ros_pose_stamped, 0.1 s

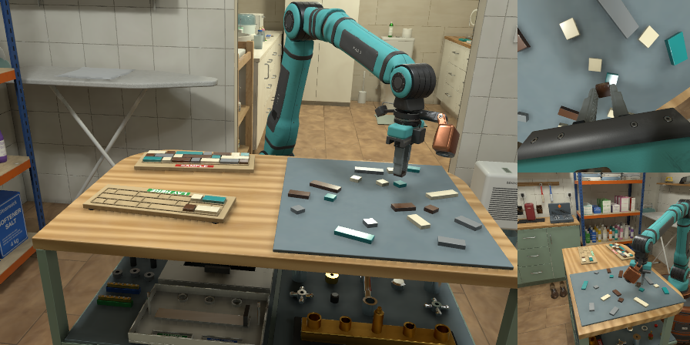R 758 116 65, 0 0 -100, -55 83 0, 24. Camera 1756 -536 492, -90 25 -37, 26 97 2
pose: {position: {x: 0.7580, y: 0.1157, z: 0.0650}, orientation: {x: 0.289, y: -0.957, z: 0.000, w: 0.001}}
gripper: {position: 0.0236}

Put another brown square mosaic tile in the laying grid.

pose: {position: {x: 0.7623, y: 0.0471, z: 0.0667}, orientation: {x: 0.322, y: -0.947, z: 0.000, w: 0.001}}
gripper: {position: 0.0000}
